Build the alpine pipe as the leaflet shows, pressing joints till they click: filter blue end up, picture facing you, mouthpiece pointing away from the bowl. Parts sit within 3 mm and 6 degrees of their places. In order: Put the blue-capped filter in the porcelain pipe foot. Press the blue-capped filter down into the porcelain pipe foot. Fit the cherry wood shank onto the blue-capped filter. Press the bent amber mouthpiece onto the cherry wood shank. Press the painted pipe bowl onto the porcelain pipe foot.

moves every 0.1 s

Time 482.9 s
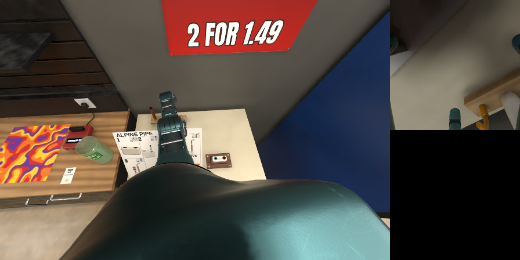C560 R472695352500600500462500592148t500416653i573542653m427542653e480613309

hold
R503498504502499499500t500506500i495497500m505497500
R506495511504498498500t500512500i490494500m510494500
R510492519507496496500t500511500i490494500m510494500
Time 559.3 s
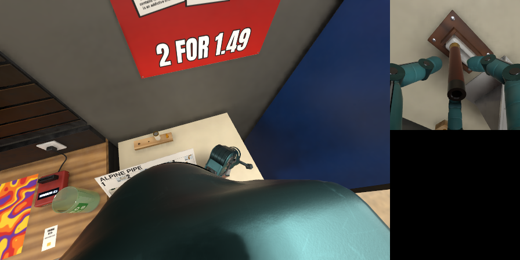C560 R538679296497600500415497447040t500472652i524514652m475514652e494650236

R499470502
R494469508500501499500t500499500
R488470515501501498500
R482473524503502497500
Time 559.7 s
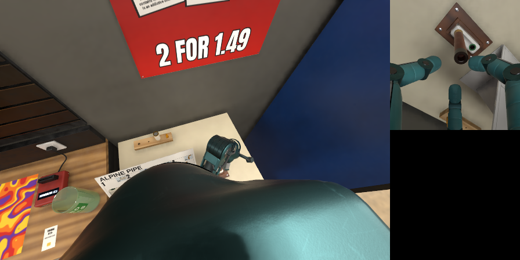C560 R534665301500600502414500448041t500471652i525514652m475514652e498650243

R476477532506502498500
R471483537509502499500
R468487540511502500500
R466491541512502501500
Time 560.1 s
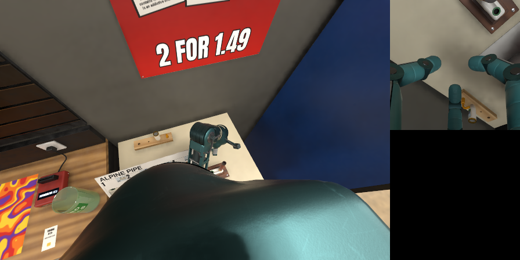C560 R522658318502599515413509452041t500471652i525514652m475514652e499649252

R466493540512502503500
R466495540509502504500
R465497540507503505500
R464499540503503507500
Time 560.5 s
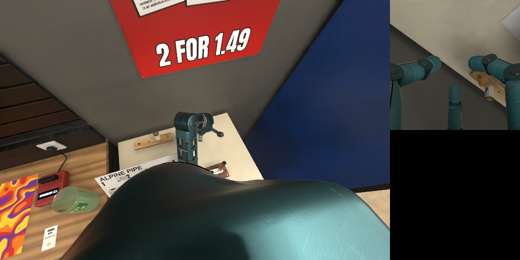C560 R506656335497596527410509456041t500471652i525514652m475514652e496647261

R463502540499504508500
R462507538496505507500
R461513535493505506500
R460520530490506505500
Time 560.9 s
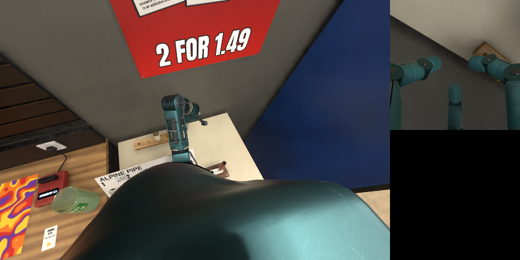C560 R489661351489597520407497463041t500471652i525514652m475514652e490641277

R460525525488507504500
R461530519488509502500
R461533513489511501500
R460533504493514500500
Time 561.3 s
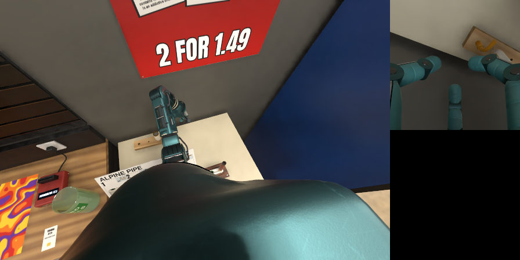C560 R472674358488599504403489479041t500471652i525514652m475514652e482632290

R462530496498517499500
R467524490502517500500
R474518488505516500500
R482513489505513500500
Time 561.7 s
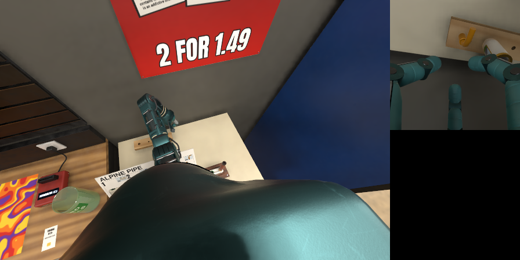C560 R459684354491599510400491503041t500471652i525514652m475514652e475630290

R488509491505511501500
R493506494504508502500
R496504496502506501500
R498502498
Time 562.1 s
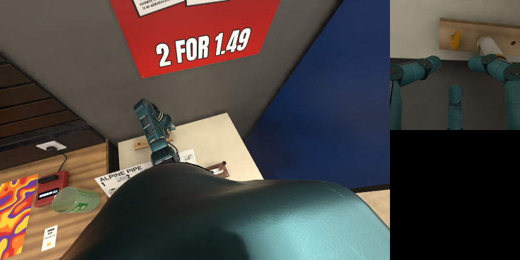C560 R455686352491598516402489513041t500471652i525514652m475514652e473632286

hold
hold
hold
R500510500498500500500
R500520500497500499500
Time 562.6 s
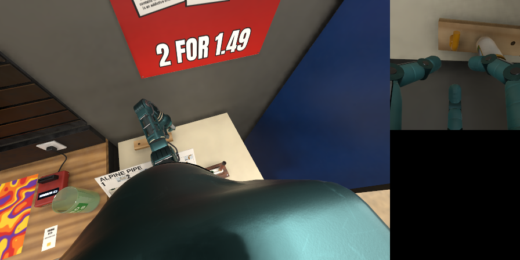C560 R455688352491598515402489514041t500471652i525514652m475514652e473632287

R501528500496500498500
R500530500496500498500
R500528500497500499500
R500524500498500500500
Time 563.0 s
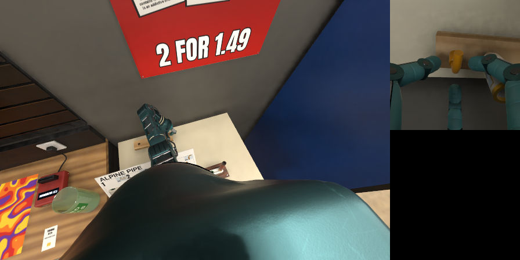C560 R455699352494599510401492514041t500471652i525514652m475514652e471628291

R500518500
R500513500
hold
R500502500
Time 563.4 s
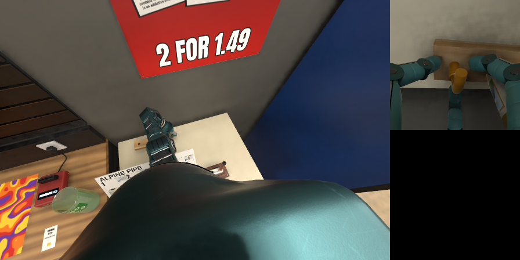C560 R455706352493599509401492514041t500471652i525514652m475514652e470625294

hold
hold
Rt500502500i498499500m501499500
R500501500t500504500i496498500m503498500
Rt500504500
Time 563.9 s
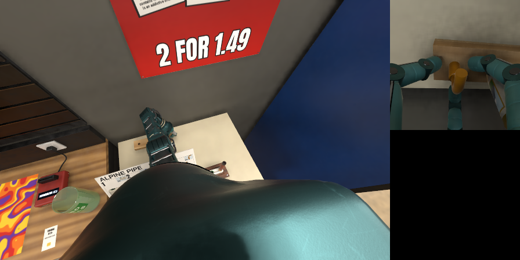C560 R455707352493599509401492514038t500473652i523513652m476514652e470625294

Rt500504500i496498500m503498500
Rt500504500i496498500m503498500
Rt500504500m503498500
Rt500504500i496498500m503498500
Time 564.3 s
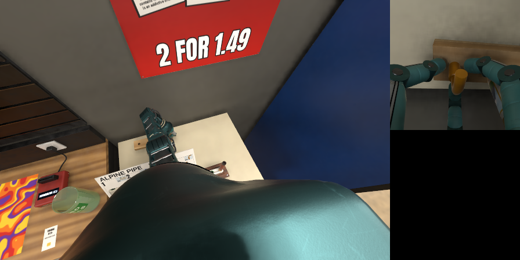C560 R455707352493599509401492514028t500478652i519511652m480512652e470625294

Rt500504500i496498500m503498500
Rt500504500i496498500m503498500
Rt500504500i496498500m503498500
Rt500504500i496498500m503498500
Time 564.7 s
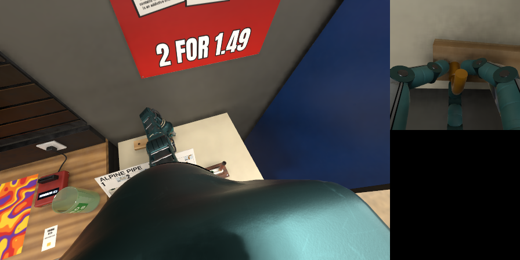C560 R455707352493599509401492514020t500482652i515509652m483510652e470625294

Rt500504500i496498500m503498500
Rt500500501i498499500m503498500
Rt500499500i501500500m504498501
Rm504498500
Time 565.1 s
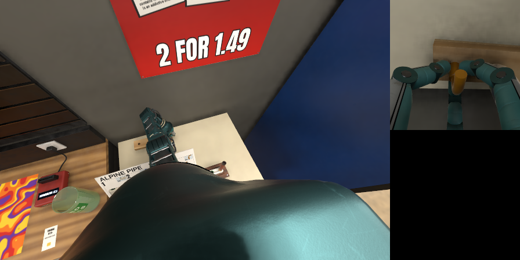C560 R455707352493599509401492514015t500484653i513508653m487508652e470625294

Rm504497500
Rt500507497i491495496m507496496
Rt500516493i481489489m516491489
Rt500522488i473485481m524486481
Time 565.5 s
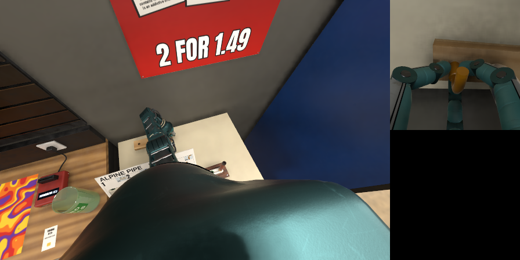C560 R455707352493599509401492514011t500485652i512507652m490506652e470625294

hold
hold
R500492500m522487484
R500486501
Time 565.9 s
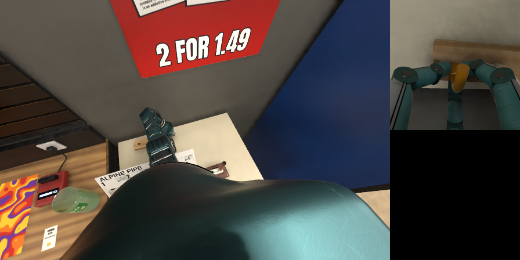C560 R455705352493599509401492514009t500486652i512507652m490506651e470626293

R502487501500504500500
R506491501500510501500
R510494503500516503500
R514497504500521504500
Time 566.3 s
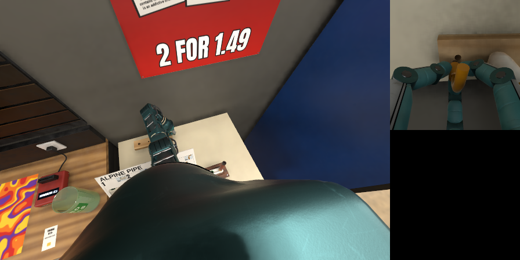C560 R458701353493599510404490527009t500486652i512507652m490506651e472626294

R518499506500526505500
R521501507500528506500
R523501508501530507500
R524502508501531508500
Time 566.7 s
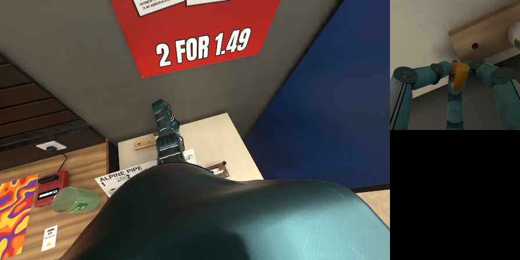C560 R466701356489598515425482564009t500486652i512507652m490506651e479625297

R525502507499531509500
R526502508499531510500
R526502508499531511500
R525502507498531511500
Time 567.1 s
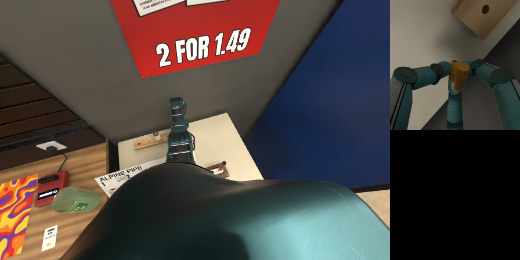C560 R477702359483596521465475590009t500486652i512507652m490506651e489625300

R525501505497531511500
R525501504496531511500t500523486i471484478m525486481
R524500502496530511500t500525484i468482475m527484478
R524498501496530511500i469483476m526485480
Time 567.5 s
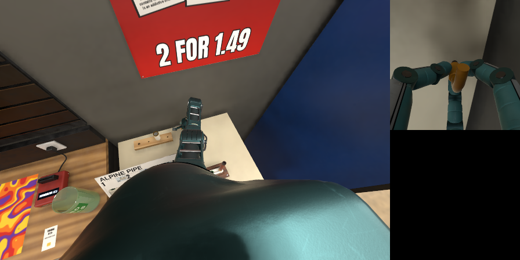C560 R488702361478594525514478597009t500486652i512507652m490506651e500624301

R523497498496531510500t500525484i469483475m527484478
R522496495495531509500t500520489i474486482m522488485
R522494492495531509500t500523486i471484478m524486482
R521492490495531508500t500525484i468483474m527484478
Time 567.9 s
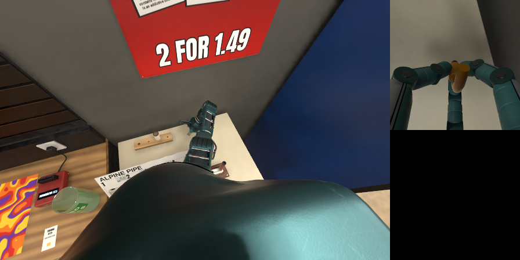C560 R498700360477593529559490580009t500486652i512507652m490506651e508629294

R520491487495531507500t500523486i471484478m524486482
R520489484496532507500t500525484i468483474m527485478
R520488481496532507500t500528482i466481471m530483475
R519486480495532506500i466481471
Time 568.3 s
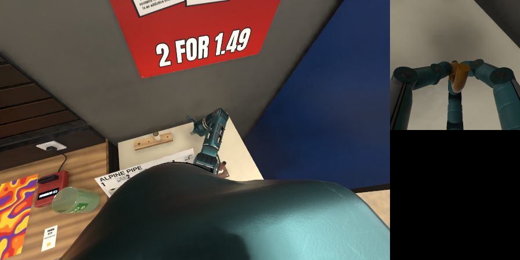C560 R507696353482593532590502544009t500487652i512507652m490506651e511638280

R518485478495532506500i466481471
R518483476495532506500i466481471
R517482473495532506500
R517480471495532505500
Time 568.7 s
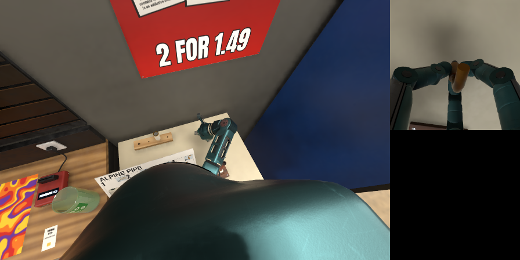C560 R515688343489594532599513497009t500487652i512507652m490506651e509645265

R517479469494532505500
R517478468494532505500
R517478467493532505500
R516478467492532505500
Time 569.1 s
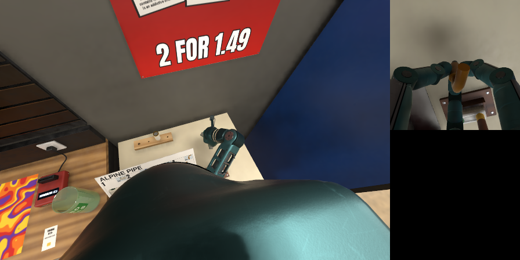C560 R522679329496596527585518450009t500487652i512507652m490506651e505648253

R516478466492532505500
R516478465491532504500
R516479465490531504500i465481470m529484476
R516480465489531504500i465481470m529484476
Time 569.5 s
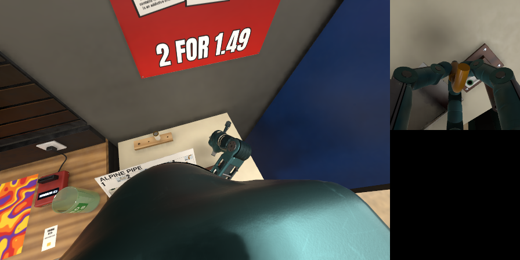C560 R529669313499599516551514415009t500487652i512507652m490506651e502649247

R515483467489530503500i465481470m529484476
R513486470489528502500i465481470m529484476
R510489476491524502500i465482470
R509493481492520501500i465482470
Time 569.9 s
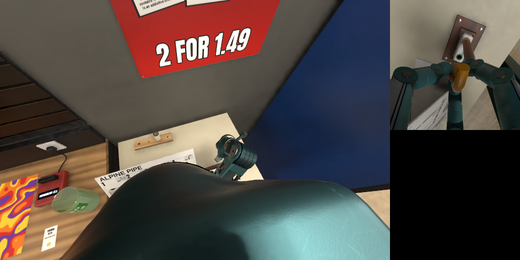C560 R535662300499600503511503401009t500487652i512507652m490506651e503649246

R506496487494515500500t500526484i467483474m527485480
R504498492496511500500t500520488i473487481m520489487
R502500496498506500500i473487481m520489487
R501501499i473487481
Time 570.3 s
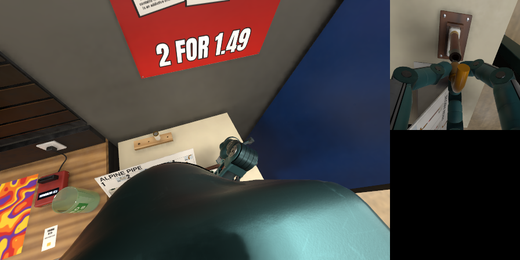C560 R537661296498600497494497400009t500486652i512507652m490506651e503649247

R500501500i473487481
Ri473487481
Ri473487481
Ri473487481
R500501500i473487481
R500503500i473487481
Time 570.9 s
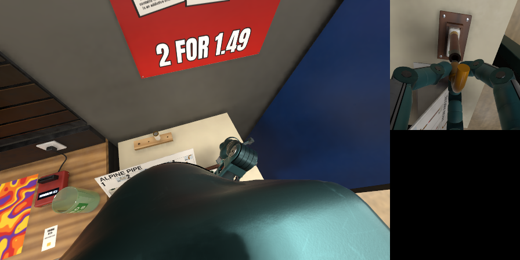C560 R537662296498600497494497400009t500486652i512507652m490506651e503649246

R501506500500499499500i473487481
R501507499i473487481m520489487
R500507499i473487481m520489487
R500507500501500500500i473487481m520489487
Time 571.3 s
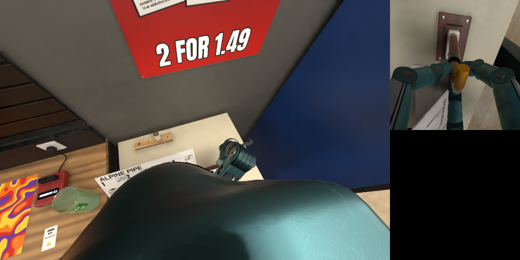C560 R537665296499600497495497400009t500486652i512507652m490506651e501650245

R500506500i473487481m520489487
R500504500i473487481m520489487
Rt500523486i470485477m523487484
Rt500526483i467484473m526486480
